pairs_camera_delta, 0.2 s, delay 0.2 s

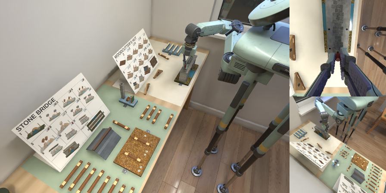R 283 -217 1237, 0 69 72, 89 33 -31, 10. Base. Camera 887, 0 -69 -72

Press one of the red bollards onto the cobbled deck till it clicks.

position x=-1 y=+9 z=+9 rotation rx=+0.2 ry=+0.0 rz=+0.0 grip=-10
